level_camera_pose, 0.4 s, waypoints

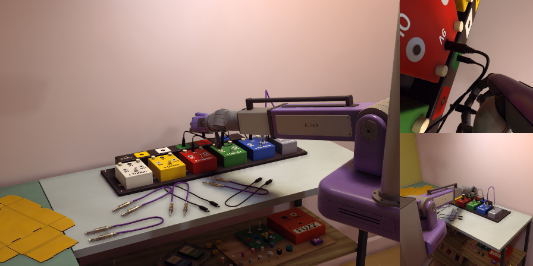R 1 695 1947, 21 49 84, -96 -5 27, 0, tips 17 37 104, 21 58 104, 7 33 70, -8 29 64, -17 31 56. Base. Camera 797, -1 34 94, 100 2 0
R500674737521549584404495527000t500500500i500500500m500500500r500500500l500500500 B500500500

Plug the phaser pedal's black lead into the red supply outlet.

R500676737520554582407485533001t502508496i501491495r499500498l500500501
